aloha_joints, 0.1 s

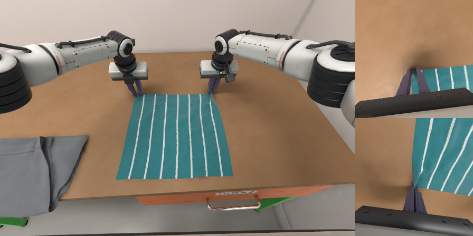R joints 85 10 -110 39 97 -61 -151, 680 -160 818, 23 1 -97, -2 100 0, 2. L joints 84 13 -107 44 91 -63 35, 671 163 819, 23 1 -97, 3 -100 0, 18. Torso joints 363. Base. Head -1 53. Camera 144 -1 1324, 61 -1 -80, -2 -100 0
[1.472, 0.222, -1.860, 0.766, 1.590, -1.098, 0.616, 0.14, 1.480, 0.176, -1.922, 0.675, 1.692, -1.071, -2.642, 0.02, 0.363, 0.000, 0.000, 0.000, -0.019, 0.920]

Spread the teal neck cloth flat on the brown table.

[1.471, 0.236, -1.857, 0.773, 1.590, -1.095, 0.608, 0.21, 1.480, 0.190, -1.919, 0.686, 1.690, -1.067, -2.646, 0.21, 0.363, 0.000, 0.000, 0.000, -0.019, 0.920]
